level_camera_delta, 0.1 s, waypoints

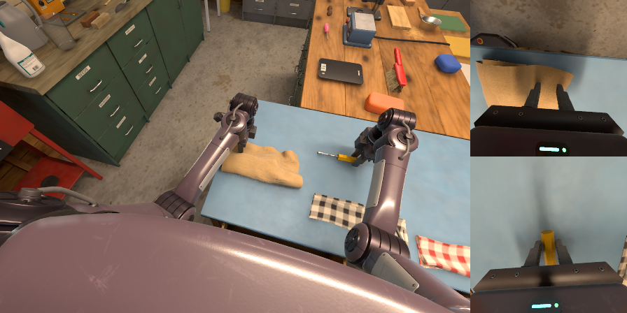R 449 619 359, 0 100 0, -27 0 -96, 30. L 27 621 424, 0 100 0, 28 0 96, 32. Base. Camera 1517, 0 86 52, 100 0 0

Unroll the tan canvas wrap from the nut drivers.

R500500501500499500510 L500500500501500500500 B500500500
